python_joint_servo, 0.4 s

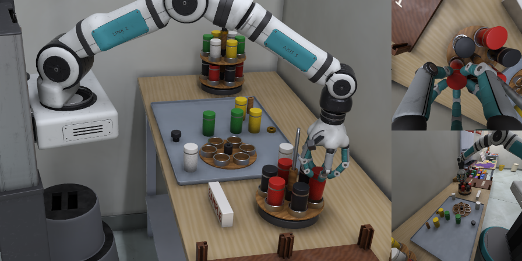R joints 30 53 67 1 63 -98, 633 -330 141, -5 4 -100, 39 92 2, 35, tips 0 -25 146, 24 -8 145, 15 21 145, -15 21 146, -24 -8 145. Torso joints 719. Base. Camera -131 -1327 873, 34 82 -46, 93 -37 3
arm.servo_j([0.527, 0.930, 1.176, 0.013, 1.092, -1.705])
arm.gripper.move(0.035)
arm.move_thumb(0.000, -0.025, 0.146)
arm.move_index(0.024, -0.008, 0.145)
arm.move_middle(0.015, 0.021, 0.145)
arm.move_ring(-0.015, 0.021, 0.146)
arm.move_little(-0.024, -0.008, 0.145)
torso.move(0.719)
base.move(0.000, 0.000, 0.000)

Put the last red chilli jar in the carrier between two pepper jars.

arm.servo_j([0.528, 0.960, 1.181, 0.011, 1.055, -1.697])
arm.gripper.move(0.020)
arm.move_thumb(0.000, -0.015, 0.141)
arm.move_index(0.009, -0.004, 0.138)
arm.move_middle(0.007, 0.011, 0.139)
arm.move_ring(-0.006, 0.009, 0.139)
arm.move_little(-0.011, -0.004, 0.138)
